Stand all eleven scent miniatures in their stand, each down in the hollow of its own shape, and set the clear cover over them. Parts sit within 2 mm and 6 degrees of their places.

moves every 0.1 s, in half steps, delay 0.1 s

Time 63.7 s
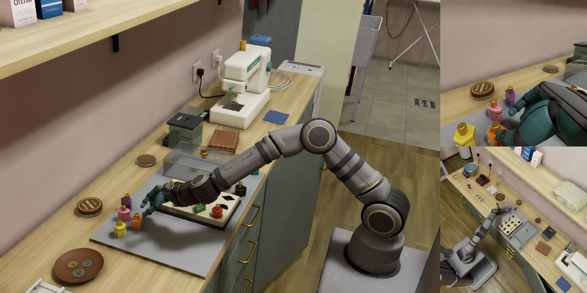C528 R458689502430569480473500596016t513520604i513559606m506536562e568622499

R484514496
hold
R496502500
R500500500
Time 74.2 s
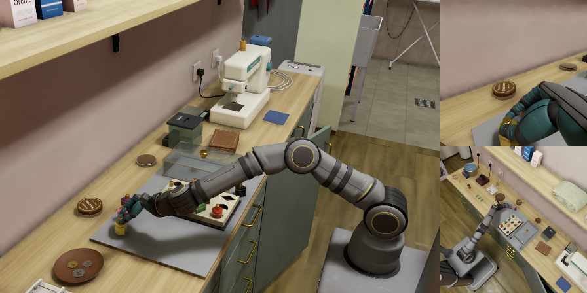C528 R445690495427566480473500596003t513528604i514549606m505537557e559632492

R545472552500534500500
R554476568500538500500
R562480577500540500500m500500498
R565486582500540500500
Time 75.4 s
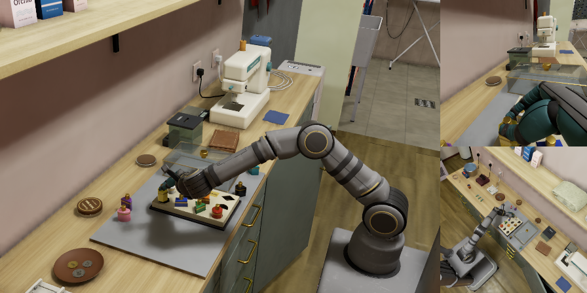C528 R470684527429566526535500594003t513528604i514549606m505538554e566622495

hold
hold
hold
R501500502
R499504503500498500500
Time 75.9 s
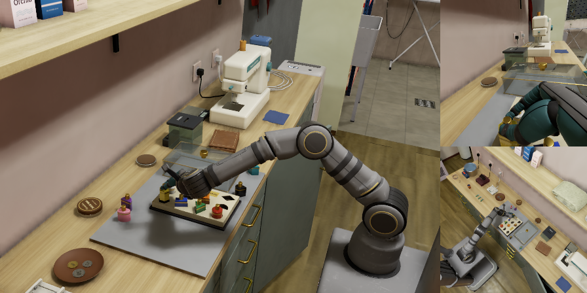C528 R471684528430566528537500593003t513528604i514549606m505538554e566622495

R499508503500496500500
R498510501
R500512500
R500512500
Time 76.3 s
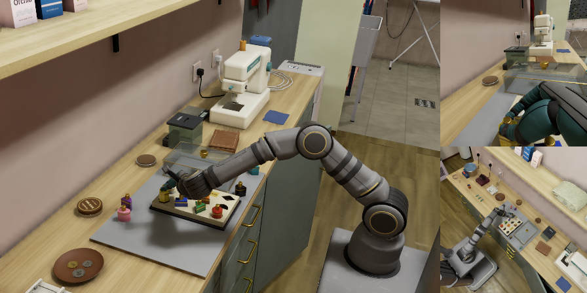C528 R470686528430566527536500593003t513528604i514549606m505538554e566623495

R501514502
R501514502
R501514502
R500512500
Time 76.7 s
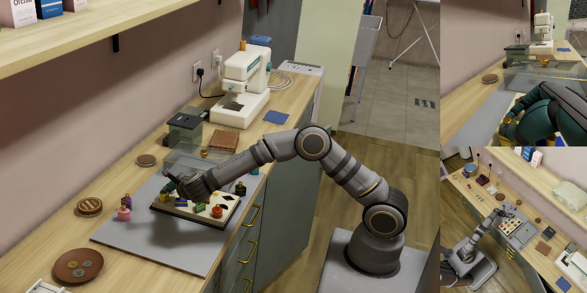C528 R471688528430566527536500593003t513528604i514549606m505537554e565624495

hold
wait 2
R501498502t500503499i500497499
Rt500499500i500501500
Rt500499500
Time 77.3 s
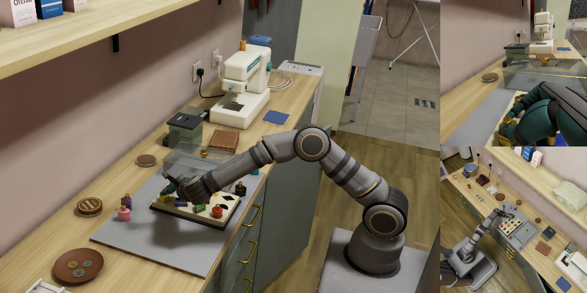C528 R471690528430566527536500593003t513528604i513549606m505537554e565624495

R497496499500494500500t500498500i500502500
R492492498500486500500t500498500i500502500
R483488494500476500500t500496500i499504500
R472486491500468500500t500493500i499508500m500500502
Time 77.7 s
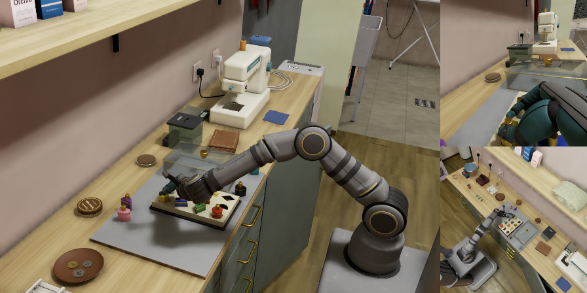C528 R470689527428566524531500595007t513525604i513552606m505537554e565624496

R457486486500462500500t500495500m500498504
R445486479500458500500m500498504
R437490472500454500500m500499504
R437492468500454500500m500500502
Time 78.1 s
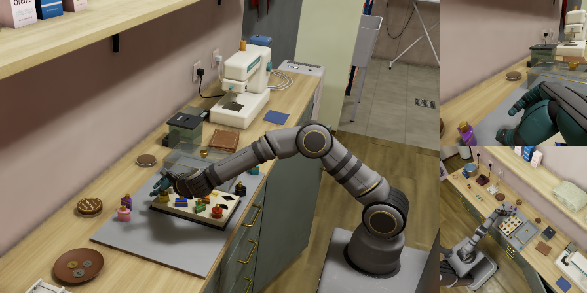C528 R462687524425566507509500600015t513520604i513559606m505536558e567623497

R444494466500454500500m500500502
R455496464498454501500m500500502
R469500467498460501500
R478502471498466501500
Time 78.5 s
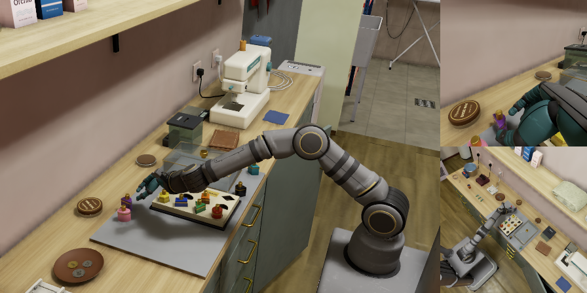C528 R452686517426566486481500598015t513520604i513560606m505535561e565626499

R488502479501476502500m500501501
R495502487501484502500m500501501
Rm500501501
hold
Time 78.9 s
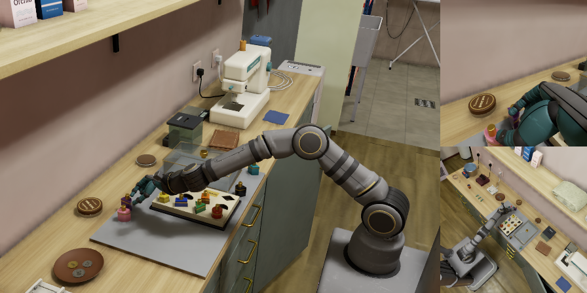C528 R450687513429566476467500595016t513520604i513560606m505536562e565626500

hold
R489508497
R479518492
R471526490
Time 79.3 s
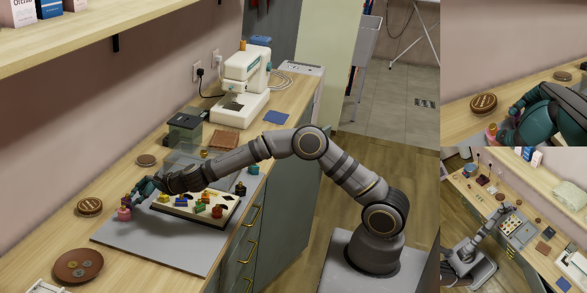C528 R449687512429565475467500594016t513520604i513560606m505536562e565627500

R471526490
R476520491
R484514496
R492506498
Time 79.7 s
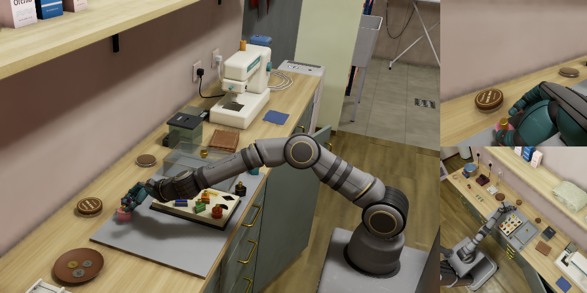C528 R444692510429566475467500594016t513520604i513560606m505536562e561633499

hold
R500500500
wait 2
Rt500505500i500493500
hold
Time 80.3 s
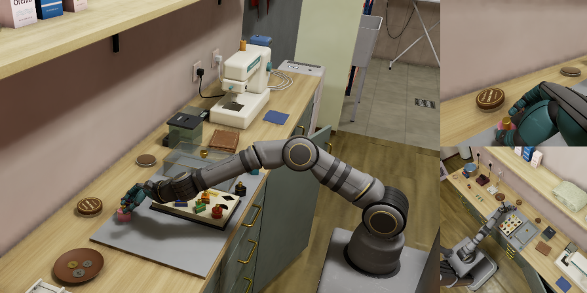C528 R443692510429566475467500594016t513520604i513560606m505536562e560634499

Ri500493499
Rt500504500i501492499
Rt500504500i501494500
Rt500504500
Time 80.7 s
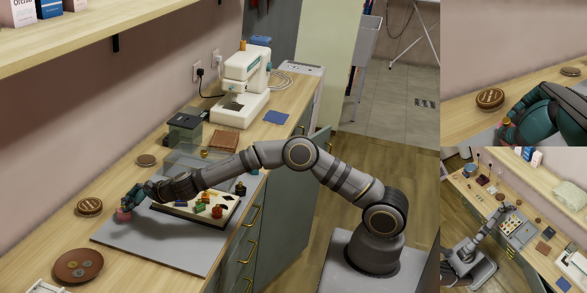C528 R443692510429566475467500594007t513525604i513551605m505537562e560634499

Rt500501500i500499500
Rt501504499i501495498m500500499
Rt501506498i501493497m500500497
Rt500508498i501492498
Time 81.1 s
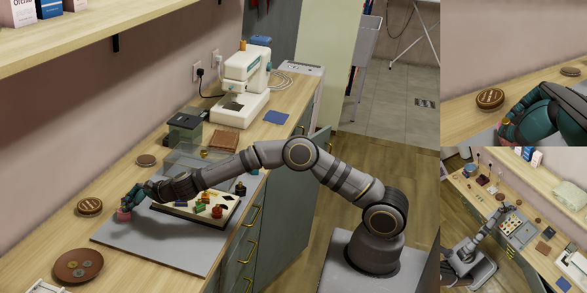C528 R443692510429566475467500594004t513526605i513549606m505537562e560634499

R501492502500502500500t500508498i501493498m500500497
R501484502500508500500m500500497
R505468501500514500500
R512452504500522500500
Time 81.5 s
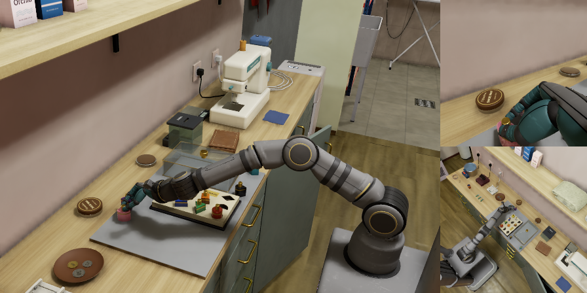C528 R443691510428566476468500595003t512527604i513548606m505537558e560634498

R529436513500528500500m500500497
R548428522500534500500
R571430532500536500500
R591440543500538500500
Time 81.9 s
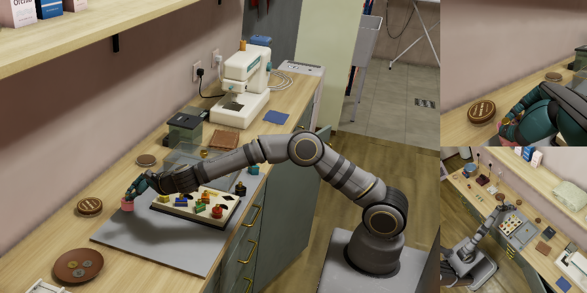C528 R447682512425566488483500599003t512527605i514548606m506537555e563628496

R605456551500538500500
R613474556499538498500
R614492558499538498500
R612508559499538498500
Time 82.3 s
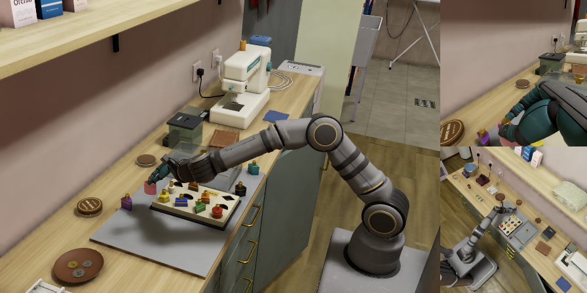C528 R464673521424565505506500600003t512527605i514548606m506537555e573616495

R604522552500538500500
R587534544500540500500
R566542533500536500500
R543546521499532498500e485516509
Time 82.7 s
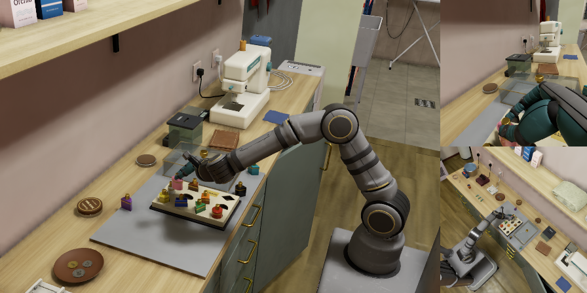C528 R482676530427565521528500596003t512527605i514548606m506537555e579610494

R526542512499524498500
R511532507499516498500t502508498
R505518504500510500500
R501508502
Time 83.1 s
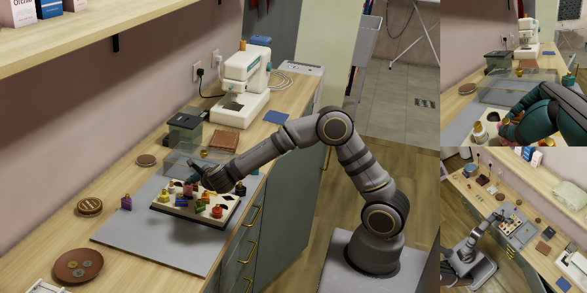C528 R488683533432566532543500590003t512527605i514548606m506537555e577612496

hold
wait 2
R501500502
R501502502502498499500
R503506501504496500500
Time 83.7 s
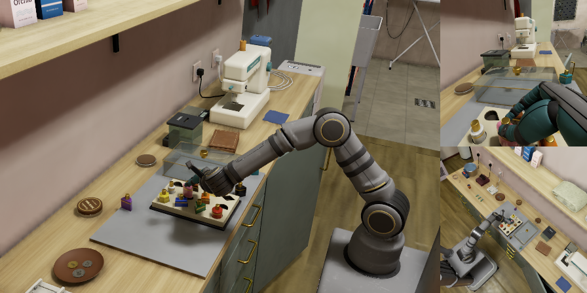C528 R489684534433566534545500589003t513527605i514548606m506537555e576613496

R503510501
R501512502
R501514502
R501514502
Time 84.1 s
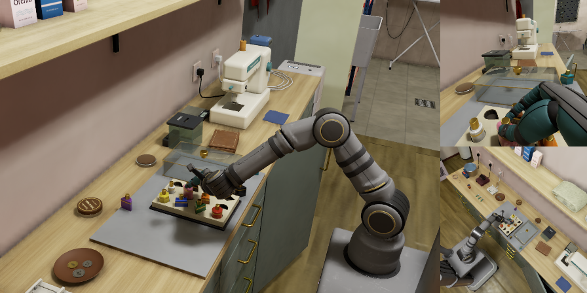C528 R489686534432565534544498590003t513527605i514548606m506537555e575614496

R500514500
R500514500
R500512500
R501508502
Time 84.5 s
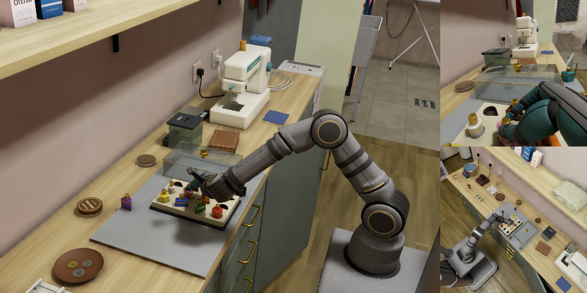C528 R489689534432565534544498590003t513527605i514548606m506537555e574615496

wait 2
Rt500505499i500495499
R501498502t500501500i500499500
Rt500499500i500501500
R498498501t500499500i500501500
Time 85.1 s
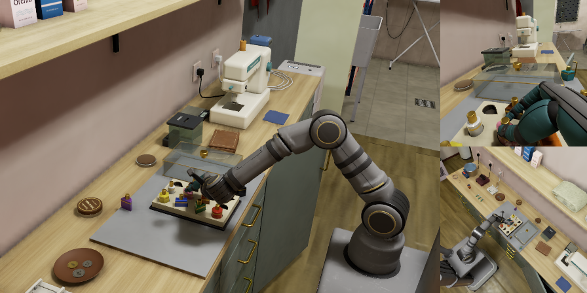C528 R489689534432565534544498590004t514526605i513548606m506537554e574615496

R497494499500494500500t500498500i500502500
R495486499500486500500t500498500i500503500
R485478498499478498500t500494499i500509499m500500502
R467474496499470498500i500509499m500498503
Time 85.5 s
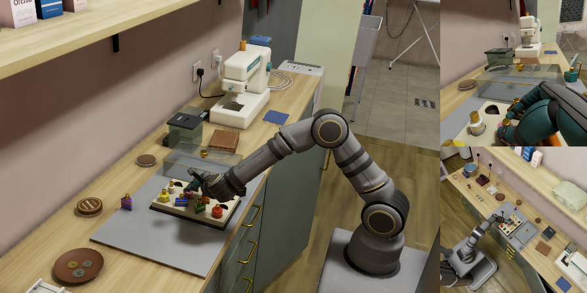C528 R488688533431565531539498592008t513524605i513551606m506537555e575614496

R448476494499464498500t499497500i499507500m500500506
R428480492499458498500m500500505
R415486490499456498500m500501504
R406492491499454498500
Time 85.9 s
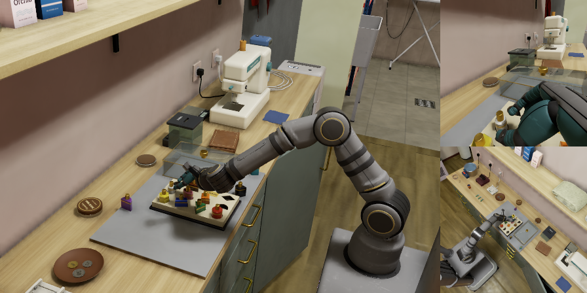C528 R478684531427566515518498598016t513519605i513560606m506536560e576613497

R404496492499454498500
R404498492499454498500m500500501
R414502493499456498500
R424506494499456498500
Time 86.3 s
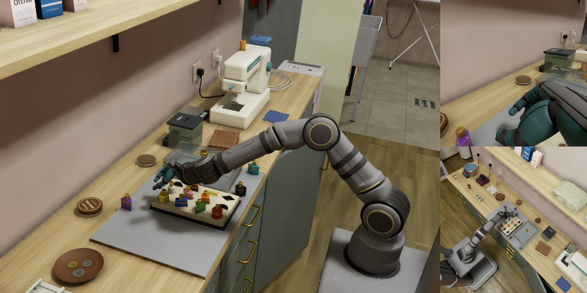C528 R462684529427568494491499600016t513520605i513560606m506536562e572619501

R440508494497462499500
R453510495498468501500
R468508498498476501500
R481508500500484500500
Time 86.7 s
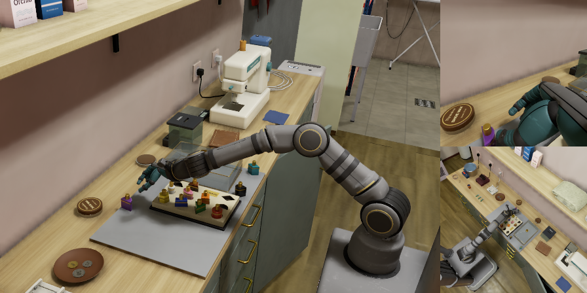C528 R452686527430568477469500595016t513520605i513560606m506536562e567627505

hold
hold
hold
hold
R489510497
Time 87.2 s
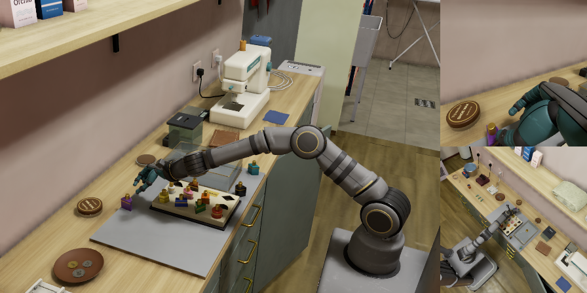C528 R450686527432568474464500593016t513520605i513560606m506536562e566630507

R479520492
R469526488
R469526488
R476520491
